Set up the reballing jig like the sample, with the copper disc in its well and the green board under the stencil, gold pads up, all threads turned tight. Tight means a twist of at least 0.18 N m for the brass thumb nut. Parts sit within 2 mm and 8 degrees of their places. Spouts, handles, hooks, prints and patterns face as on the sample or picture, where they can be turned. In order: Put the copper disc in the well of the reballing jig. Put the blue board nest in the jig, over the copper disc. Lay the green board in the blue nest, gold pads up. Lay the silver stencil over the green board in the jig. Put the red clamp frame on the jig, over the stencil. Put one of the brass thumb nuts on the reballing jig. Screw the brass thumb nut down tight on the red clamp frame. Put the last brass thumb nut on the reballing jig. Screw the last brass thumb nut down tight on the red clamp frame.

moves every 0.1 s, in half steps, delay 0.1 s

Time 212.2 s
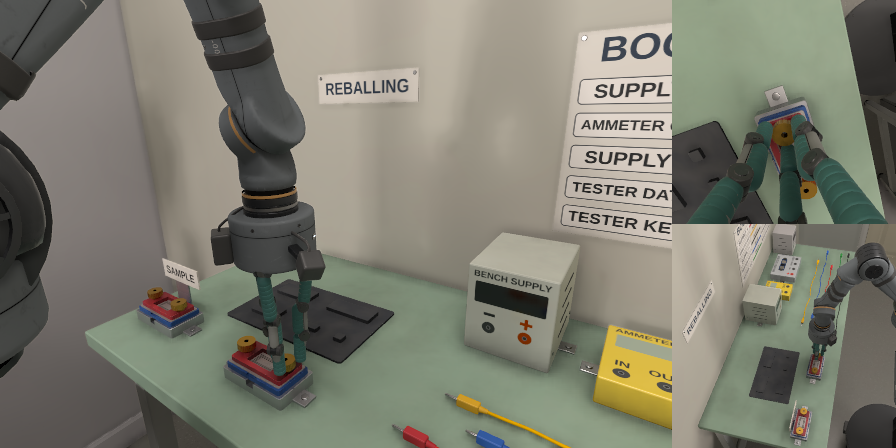C518 R479581362500600500465499406024e467456334

R499498502500608500500
R497498501500610500500
R497498501500610500500e498498495
R497498501500608500500
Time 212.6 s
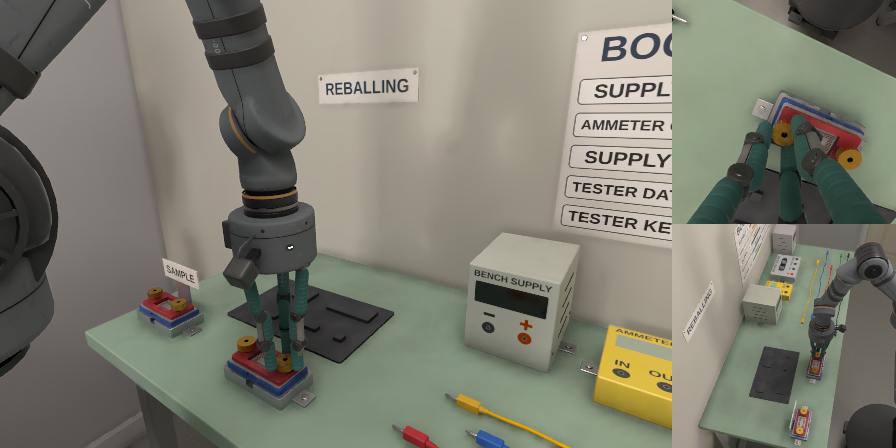C518 R479581362500600500407499462024e467456334

R497498501502608501500
R499498502502610501500
R499498502500610500500
R499498502500610500500
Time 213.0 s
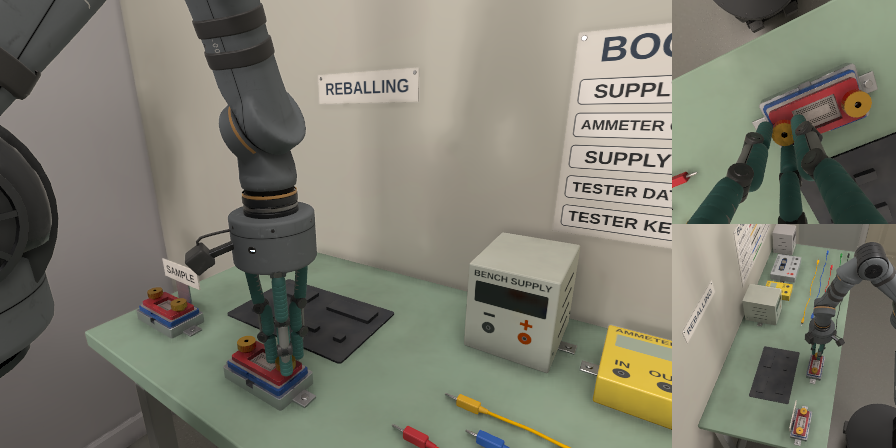C518 R479581361500600500409500543024e468456334

R499498504500610500500
R499498504502610501500
R499498502503608499500e498500495
R499498502501608498500
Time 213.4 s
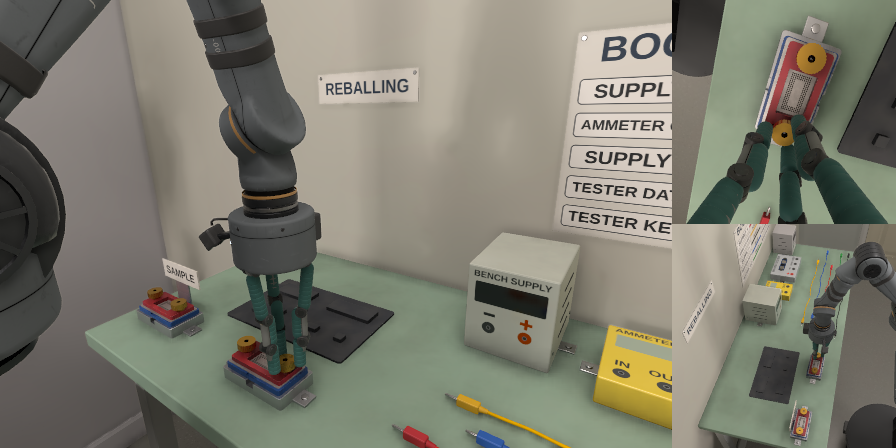C518 R479581361499600500471500596024e468455335

R499498502500610500500
R499498502502610501500
R499498502502608501500
R499498502500608500500
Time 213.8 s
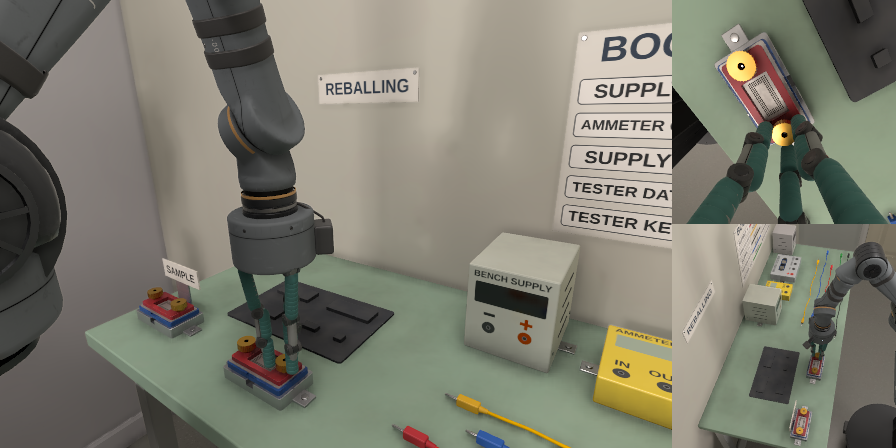C518 R479581361500600500551500586024e467455335

R499498502500610500500
R499498502500610500500e498500493
R499498502500610500500
R499498502502602501500
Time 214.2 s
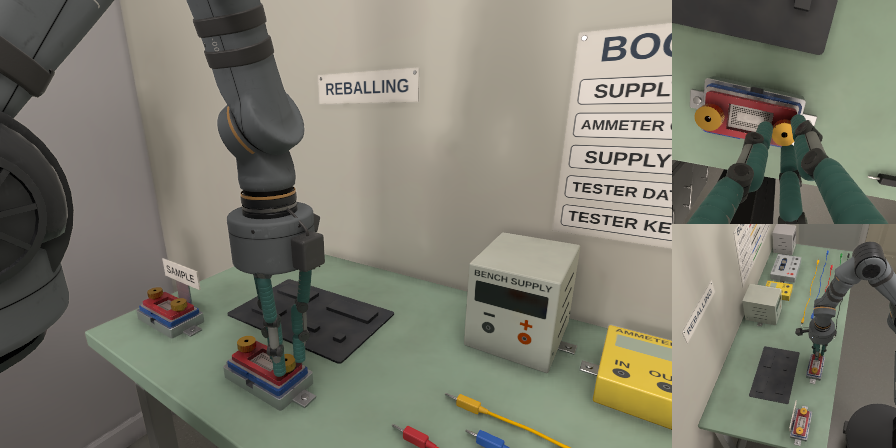C518 R479581361500600500598500521024e467455336

R499498502500562500500
R499498502500522500500
hold
hold
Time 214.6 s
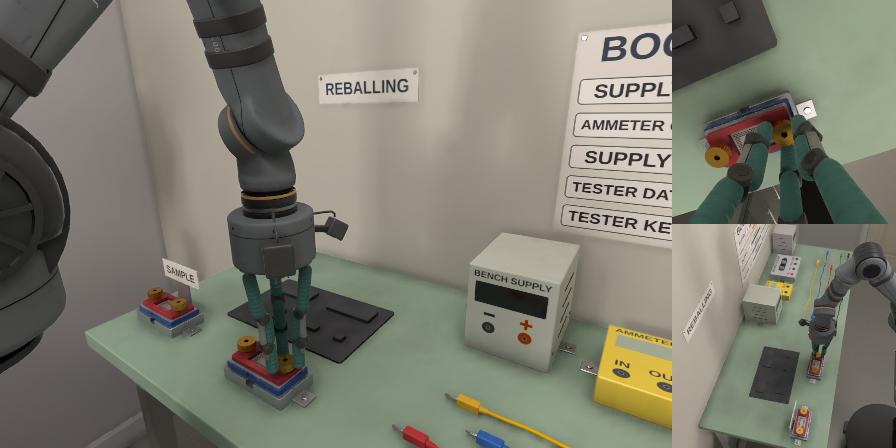C518 R479581362500600500596500472024e468455336

R499498502500452500510
R499498502500406500500
R499498502500390500500
R501500498500390500500
